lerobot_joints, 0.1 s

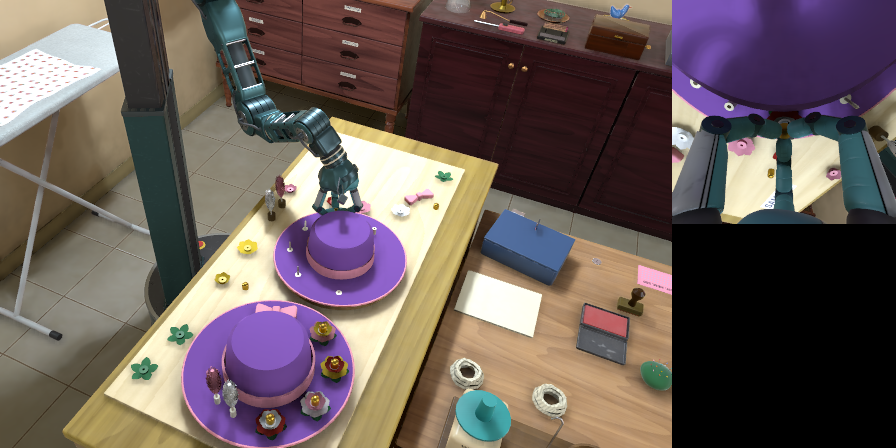R joints 59 29 91 18 -84 156, 368 -412 60, 0 0 -100, -86 51 0, 10, tips 0 -12 135, 12 7 136, -12 7 136. Torso joints 716. Base. Camera 211 -1465 1001, 11 73 -68, 99 -10 5
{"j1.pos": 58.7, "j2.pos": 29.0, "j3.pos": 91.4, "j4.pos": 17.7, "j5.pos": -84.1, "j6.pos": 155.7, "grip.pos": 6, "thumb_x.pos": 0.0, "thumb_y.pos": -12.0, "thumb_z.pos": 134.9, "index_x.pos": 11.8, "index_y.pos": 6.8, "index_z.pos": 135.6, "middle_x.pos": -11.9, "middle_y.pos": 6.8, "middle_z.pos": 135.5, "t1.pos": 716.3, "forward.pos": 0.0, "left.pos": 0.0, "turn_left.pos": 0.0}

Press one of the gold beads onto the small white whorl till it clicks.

{"j1.pos": 58.7, "j2.pos": 29.0, "j3.pos": 92.2, "j4.pos": 17.6, "j5.pos": -85.0, "j6.pos": 156.1, "grip.pos": 0, "thumb_x.pos": 0.0, "thumb_y.pos": 3.9, "thumb_z.pos": 121.8, "index_x.pos": -10.3, "index_y.pos": -6.2, "index_z.pos": 113.7, "middle_x.pos": 10.2, "middle_y.pos": -7.2, "middle_z.pos": 113.6, "t1.pos": 716.3, "forward.pos": 0.0, "left.pos": 0.0, "turn_left.pos": 0.0}
